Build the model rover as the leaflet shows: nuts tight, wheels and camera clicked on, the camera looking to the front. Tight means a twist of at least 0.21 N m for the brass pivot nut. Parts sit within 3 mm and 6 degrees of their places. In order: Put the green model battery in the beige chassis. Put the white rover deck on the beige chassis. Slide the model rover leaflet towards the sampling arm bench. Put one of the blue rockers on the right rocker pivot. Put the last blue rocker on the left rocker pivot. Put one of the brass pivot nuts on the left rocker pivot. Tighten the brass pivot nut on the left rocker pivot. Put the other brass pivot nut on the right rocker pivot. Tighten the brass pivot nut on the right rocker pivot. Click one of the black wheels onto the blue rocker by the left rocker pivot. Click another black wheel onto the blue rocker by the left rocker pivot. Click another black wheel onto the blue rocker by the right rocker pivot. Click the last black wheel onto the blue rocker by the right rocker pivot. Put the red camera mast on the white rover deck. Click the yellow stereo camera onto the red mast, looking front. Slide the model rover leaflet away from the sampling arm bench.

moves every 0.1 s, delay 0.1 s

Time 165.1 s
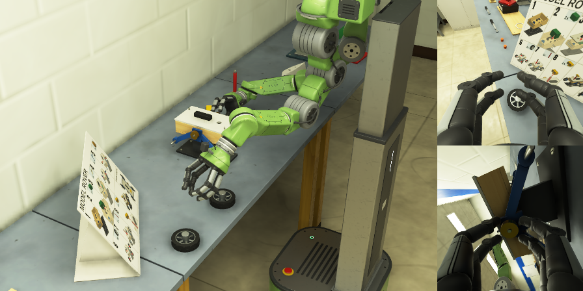C532 R498793773449500414528594483030t519477646i518523646m482523647r482476646e597762806 L478771618440564452437500578022t518519647i518481646m482481647r482520646e566751703

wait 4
R501499501
hold
hold
R501499500
hold
R502499502 L501501501t500503500i500497500m500497500r500502500
R507499510501500500500 L500511503500502500500t500508500i500492500m500491500r500508500
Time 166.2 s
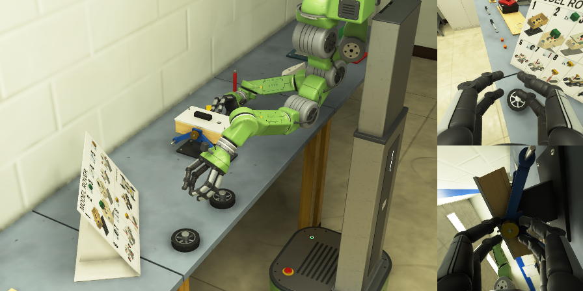C532 R498793773449500414528594483030t519477646i518523646m482523647r482477646e597762806 L478771618440564452437500578022t518519647i518481646m482481647r482520646e566751703

R512498521502502500500 L498524506500504500500t500513500i500486500m500486500r500513500
R516494536509507502500 L497537509500506500500t500516500i500483500m500483500r500517500
R518488549516512504500 L496543511500507500500t500518500i500482500m500482500r500518500
R517483558521515505500 L496547511500507500500t500518500i500481500m500481500r500519500
R514481561524516505500 L495545510500507500500t500518500i500481500m500481500r500519500
